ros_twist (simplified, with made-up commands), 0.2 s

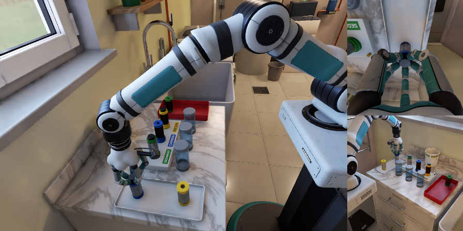R 700 162 109, 0 0 -100, 87 50 0, 26, tips 0 -22 146, 20 -7 146, 13 16 146, -12 17 147, -20 -7 146. Base. Camera 479 557 650, 12 -80 -59, -99 -9 -8

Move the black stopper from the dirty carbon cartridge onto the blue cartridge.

twist: {linear: {x: -0.002, y: 0.000, z: 0.006}, angular: {x: 0.00, y: 0.00, z: 0.00}}
gripper: {position: 0.028}
thumb: {thumb_x: 0.000, thumb_y: -0.005, thumb_z: -0.002}
index: {index_x: 0.006, index_y: -0.002, index_z: -0.002}
middle: {middle_x: 0.010, middle_y: 0.007, middle_z: -0.002}
ring: {ring_x: -0.009, ring_y: 0.008, ring_z: -0.002}
little: {little_x: -0.005, little_y: -0.002, little_z: -0.002}
cmd_vel: {linear: {x: 0.000, y: 0.000}, angular: {z: 0.00}}
